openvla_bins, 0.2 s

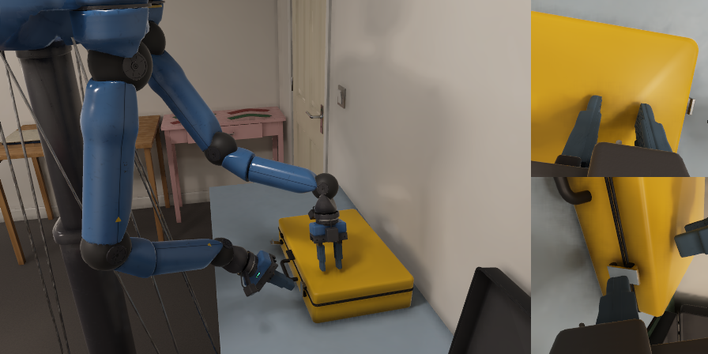R 65 297 1175, 82 46 34, 55 -80 -25, 0. L 183 247 1191, 9 99 12, -99 10 -14, 37. Base. Camera 831, -4 -92 -40

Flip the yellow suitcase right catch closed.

124 120 124 126 125 135 41 123 113 134 133 130 119 75 128 128 128
